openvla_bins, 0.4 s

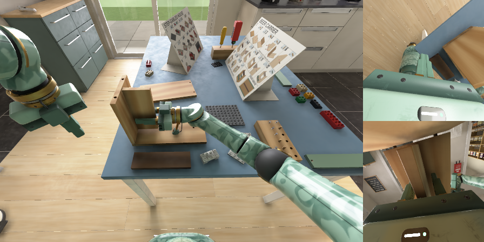R -157 -18 516, -100 2 -3, 4 76 -64, 40. L -279 28 367, 0 64 77, 78 -49 40, 0. Base. Head 0 50. Camera 482, 0 -64 -77

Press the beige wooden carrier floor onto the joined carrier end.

170 127 129 128 128 128 92 152 82 125 128 135 135 0 128 128 128 128 128
